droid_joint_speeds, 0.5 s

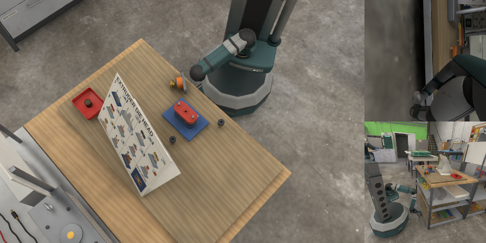R joints 42 98 95 -64 -51, 382 -308 54, -3 -60 -80, 100 -5 0, 4, tips 16 33 124, 16 60 126, 7 44 63. Torso joints 185. Base. Camera 1273 -66 2137, -38 -9 -92, -27 96 1

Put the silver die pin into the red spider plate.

[0.00, 0.01, -0.01, 0.00, 0.00, 1.00, 0.000, 0.000, 0.000, 0.000, 0.000, 0.000, 0.000, 0.000, 0.000, 0.023, 0.000, 0.000, 0.000]
